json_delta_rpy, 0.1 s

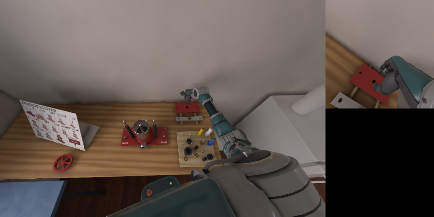R 582 -379 133, -1 10 -100, 97 -22 -3, 22, tips 15 21 124, 15 72 126, 6 44 74, -10 41 66, -22 39 60. Base. Camera 120 -29 839, 53 -18 -83, -33 -94 0

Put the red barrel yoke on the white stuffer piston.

{"arm": {"position": {"x": 0.5, "y": -5.3, "z": -20.0}, "rotation": {"roll": -1.2, "pitch": 0.2, "yaw": -0.7}}}
